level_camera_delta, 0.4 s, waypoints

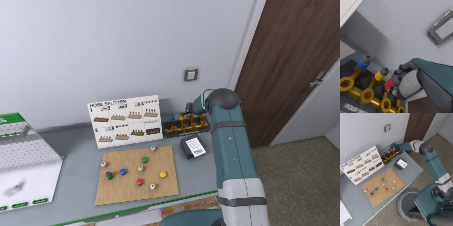R 124 795 733, 0 100 9, -4 -9 100, 21, tips 16 30 124, 24 67 125, 8 66 125. Base. Camera 928, 0 73 69, 100 0 0

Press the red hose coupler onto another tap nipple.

R529504537500505500485t504539480i497480493m498480491 B500500500
